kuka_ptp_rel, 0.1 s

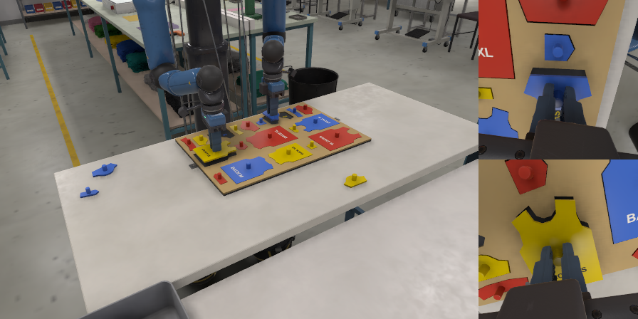R joints -19 -3 112 0 -110 -74, 394 -110 45, -1 0 -100, 100 5 -1, 13. L joints -23 -32 135 0 -103 -63, 223 154 44, 0 0 -100, -100 -6 0, 13. Torso joints 746. Base. Camera 1391 -328 630, -81 24 -53, 31 95 -4

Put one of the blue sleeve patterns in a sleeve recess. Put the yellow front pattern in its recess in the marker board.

R: PTP_REL {A1 -0.07, A2 -0.06, A3 -0.09, A4 -0.01, A5 0.17, A6 0.06}
R: GRIP(0.0)
L: PTP_REL {A1 0.05, A2 -0.06, A3 -0.11, A4 0.00, A5 0.17, A6 -0.12}
L: GRIP(0.0)
